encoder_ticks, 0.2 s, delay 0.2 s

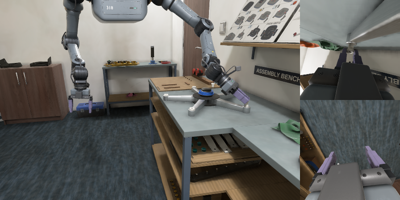R joints -42 12 -4 111 2 -68 21, 172 -295 -11, 4 -11 -99, -21 -97 10, 94. L joints 29 50 -71 73 12 -51 -82, 556 490 65, 61 51 -61, -64 77 0, 23. Torso joints 542. Base. Camera 1268 -228 363, -91 29 -30, 31 95 -3
1572,2185,2001,3316,2067,1277,2292,94,2374,2613,1243,2883,2179,1464,1113,23,542,0,0,2048

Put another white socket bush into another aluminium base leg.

1571,2185,2001,3316,2067,1277,2292,94,2367,2617,1265,2888,2143,1469,1125,0,542,0,0,2048
